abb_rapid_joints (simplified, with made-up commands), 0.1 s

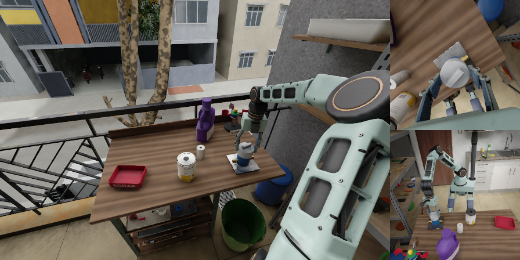R joints 49 42 49 89 -33 65 -163, 546 -159 119, 0 1 -100, -19 -98 -1, 75. Torso joints 233. Base. Camera 7 130 642, 80 -5 -60, -6 -100 0
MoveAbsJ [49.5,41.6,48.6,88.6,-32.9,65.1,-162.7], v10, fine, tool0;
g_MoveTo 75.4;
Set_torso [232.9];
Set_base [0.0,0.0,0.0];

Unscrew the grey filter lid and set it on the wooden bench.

MoveAbsJ [49.8,40.7,49.1,87.9,-32.1,66.4,-163.1], v40, fine, tool0;
g_MoveTo 66.5;
Set_base [-0.1,-0.1,0.0];
